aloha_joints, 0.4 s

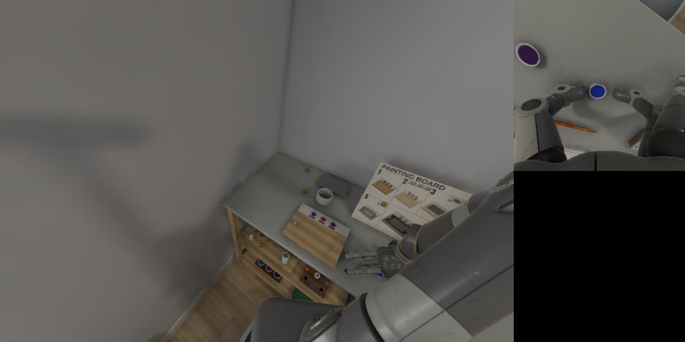R joints 55 30 8 129 -14 26 -130, 338 -289 8, 0 3 -100, 13 99 3, 42, tips 0 -33 158, 30 125 157, 0 31 160, -30 125 157. Torso joints 733. Base. Camera 22 166 808, 73 9 -68, 12 -99 0
[0.955, 0.522, 0.147, 2.249, -0.243, 0.460, -2.266, 0.27, 0.000, -0.033, 0.158, 0.030, 0.125, 0.157, 0.000, 0.031, 0.160, -0.030, 0.125, 0.157, 0.733, 0.000, 0.000, 0.000]

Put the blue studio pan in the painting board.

[0.956, 0.522, 0.147, 2.249, -0.243, 0.460, -2.266, 0.17, 0.000, -0.027, 0.158, 0.030, 0.125, 0.157, 0.000, 0.023, 0.160, -0.030, 0.125, 0.157, 0.733, 0.000, 0.000, 0.000]
